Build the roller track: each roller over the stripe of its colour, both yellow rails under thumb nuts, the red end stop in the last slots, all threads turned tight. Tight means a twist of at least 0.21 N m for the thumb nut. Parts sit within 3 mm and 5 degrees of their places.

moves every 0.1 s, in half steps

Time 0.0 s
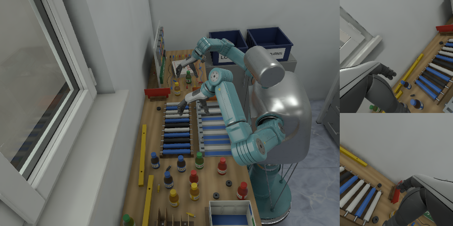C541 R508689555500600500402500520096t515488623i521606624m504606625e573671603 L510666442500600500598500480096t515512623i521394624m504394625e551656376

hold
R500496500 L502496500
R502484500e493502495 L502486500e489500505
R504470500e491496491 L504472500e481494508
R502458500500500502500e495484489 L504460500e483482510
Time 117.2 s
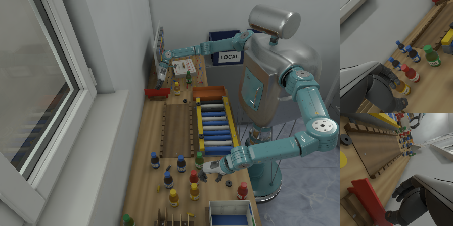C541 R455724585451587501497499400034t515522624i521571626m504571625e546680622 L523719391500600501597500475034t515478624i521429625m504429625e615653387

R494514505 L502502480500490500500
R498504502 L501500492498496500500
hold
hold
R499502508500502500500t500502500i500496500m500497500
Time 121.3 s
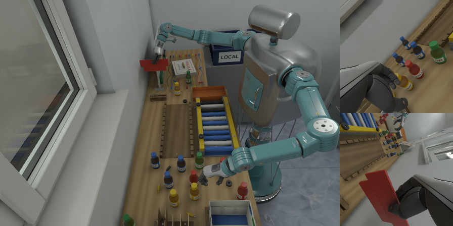C541 R456677586450587505490500400002t515537624i522553626m505554625e542660626 L524719387500600500598500482034t515478624i521429625m504429625e616654387

R583472450
R594496443498502500500
R594508441498502500500
R590528443500504498500
R583550448
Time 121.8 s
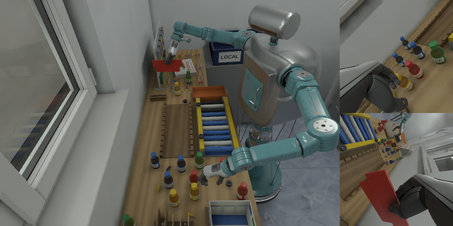C541 R478673572450586506487500401002t515537624i522553626m505554625e552661636 L524719387500600500598500482034t515478624i521429625m504429625e616654387

R564576459498502498500
R545594471498502500500
R526606483500502500500
R513610490500502498500t502510497
R506610495498502498500
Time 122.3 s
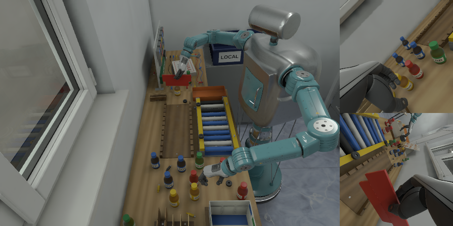C541 R491699564451587508484500401002t515537624i522553626m505554625e559668640 L524719387500600500598500482034t515478624i521429625m504429625e616654387

R502604500498502500500e512522503
R500580502
R500550500
R500524500
hold
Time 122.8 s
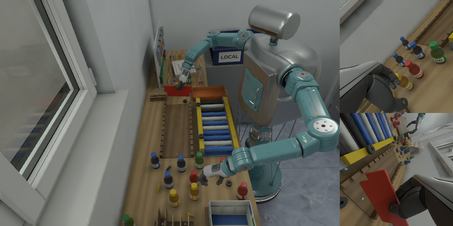C541 R492717564451587508483499401002t516537624i522553626m505554625e561672641 L524719387500600500598500482034t515478624i521429625m504429625e616654387

hold
hold
B496499500
B486495501
B473489502
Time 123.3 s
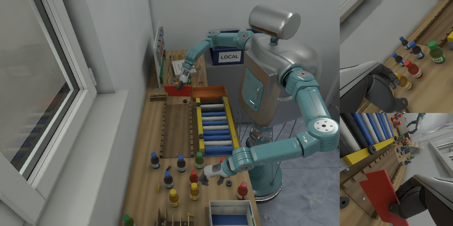C541 R493718565451587508483499401002t516537624i522553626m505554625e563672642 L525720388500600500598500482034t515478624i521429625m504429625e619654388

L506496503500500500500 B460483502
B452480502
B449479503
L500500500 B450479503
B456481503
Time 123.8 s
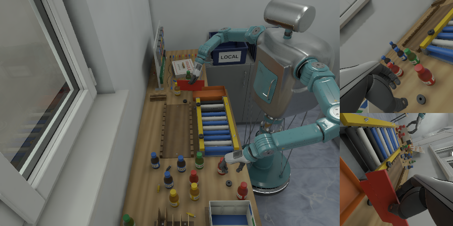C541 R516717580451587507484499401002t516537624i522553626m505554625e585672657 L550720403500600500599500483034t515478624i521429625m504429625e643654404

B466486502
B479492501
hold
hold
hold
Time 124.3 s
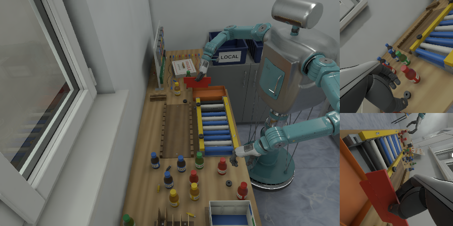C541 R525717585450587507485499401002t516537624i522553626m505554625e594672663 L560720409500600500599500483034t515478624i521429625m504429625e652654411

hold
hold
hold
hold
R509500491500502500500
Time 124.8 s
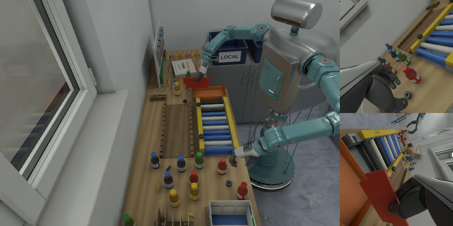C541 R525717585451587507485499401002t516537624i522553626m505554625e593672663 L560720409500600500599500483034t515478624i521429625m504429625e652654410

R520500480500504500500
R536500462500506500500
R548500446500508500500
R557502435500510500500
R563506433500510498500
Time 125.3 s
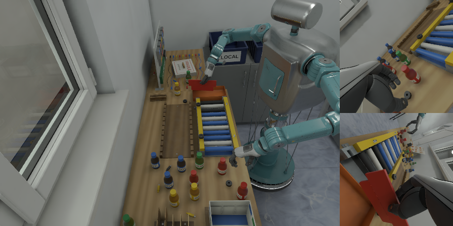C541 R535717574451587510479499402002t516537624i522553626m505554625e591678659 L560720409500600500599500483034t515478624i521429625m504429625e652654410

R561510435500510498500m500497499
R554514442500508500500
R537518458500506500500
R522516477
R509510491
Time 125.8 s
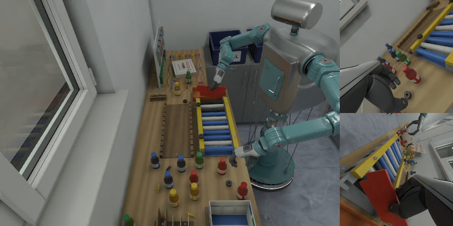C541 R547721562452587513472499404002t516537624i522553626m505554625e587688649 L560720409500600500599500483034t515478624i521429625m504429625e652654410

hold
hold
hold
hold
hold
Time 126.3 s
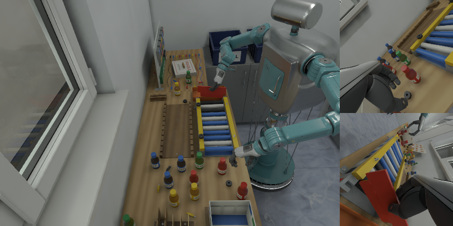C541 R547722561452587513472499404002t516537624i522553626m505554625e587689649 L560720409500600500599500483034t515478624i521429625m504429625e652654410

R496500500
hold
hold
R500500500
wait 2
R500502498498500502500
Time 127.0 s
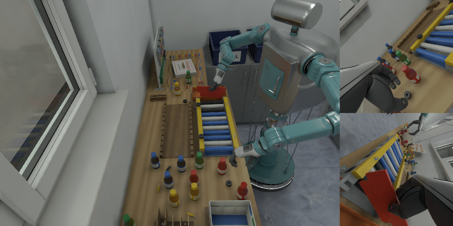C541 R547722561452587513472499404002t516537624i522553626m505554625e587689649 L560720409500600500599500483034t515478624i521429625m504429625e652654410

R502504498497500506500
R502508498
R500514498
R500518500
R500516500500498500500
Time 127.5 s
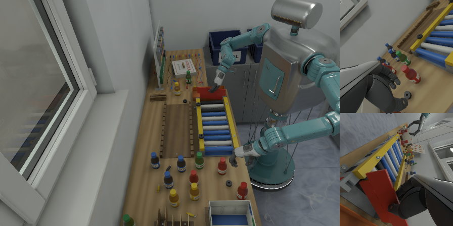C541 R547725561450586512472497404002t516537624i522553626m505554625e588690649 L560720409500600500599500483034t515478624i521429625m504429625e652654410

R500510502500488500500
R500508502500474500500
R500508504500468500500
R500512504500470500500
R500522502500480500500
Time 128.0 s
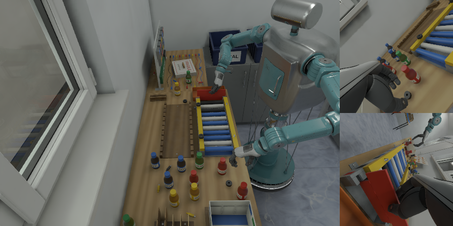C541 R547728561449586501493497400002t516537624i522553626m505554625e590686654 L560719409500600500599500483034t515478624i521429625m504429625e652654410

R500532500
R502530500
R500524500
R500516500
R500512500
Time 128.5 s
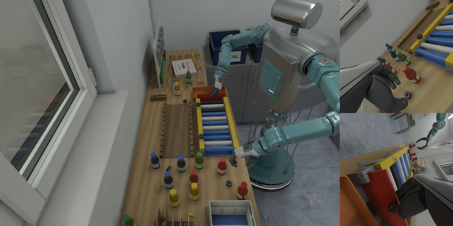C541 R547735561449586500496497400002t516537624i522553626m505554625e591688654 L560720409500600500599500483034t515478624i521429625m504429625e652654410

R500506500
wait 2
Rt501505499i499497499m500498499
R500498500t501500500i500499500m500499500
Rt500499500i500501500m500501500
R500498500t500499500i500502500m500502500
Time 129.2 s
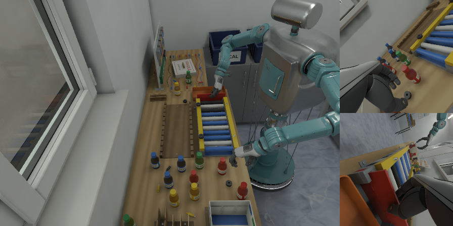C541 R547735561449586500496497400004t516536625i522554626m505555626e591688654 L560720409500600500599500483034t515478624i521429625m504429625e652654410

R500488500t500498500i500502500m500503500 L498502500
R498472500t500498500i500503500m500503500 L496506498
R490448501499502494500t500492500i500510500m500509500 L492512497
R478434504497504488500i500510500m500509500 L487516495
R455440507496508480500 L483522494
